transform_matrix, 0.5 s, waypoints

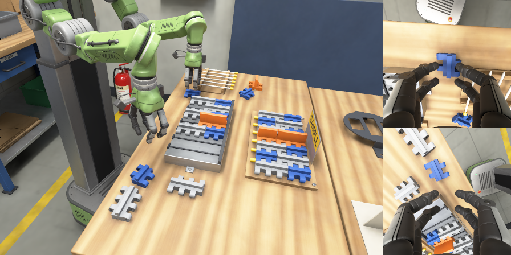R 487 -278 972, -1 0 -100, -95 31 1, 32, tips 19 -24 147, 18 24 147, -18 24 147, -18 -24 147. L 392 176 910, 0 0 -100, -28 96 0, 32, tips 19 24 147, 18 -24 147, -18 -24 147, -18 24 146. Base. Camera 877 -775 1434, -37 73 -58, 88 47 3
right matrix: -0.308 -0.951 -0.006 0.487 -0.951 0.308 0.004 -0.278 -0.002 0.007 -1.000 0.972; gripper: 0.032; thumb: 0.019 -0.024 0.147; index: 0.018 0.024 0.147; middle: -0.018 0.024 0.147; ring: -0.018 -0.024 0.147
left matrix: -0.960 -0.281 0.002 0.392 -0.281 0.960 -0.001 0.176 -0.001 -0.001 -1.000 0.910; gripper: 0.032; thumb: 0.019 0.024 0.147; index: 0.018 -0.024 0.147; middle: -0.018 -0.024 0.147; ring: -0.018 0.024 0.146
base: 0.000 0.000 0.000

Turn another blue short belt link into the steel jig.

right matrix: 0.052 -0.999 -0.002 0.505 -0.999 -0.052 0.002 -0.343 -0.002 0.002 -1.000 0.925; gripper: 0.031; index: 0.018 0.023 0.147
left matrix: -0.960 -0.281 0.000 0.392 -0.281 0.960 -0.001 0.175 0.000 -0.001 -1.000 0.910; thumb: 0.019 0.023 0.147; ring: -0.018 0.023 0.147
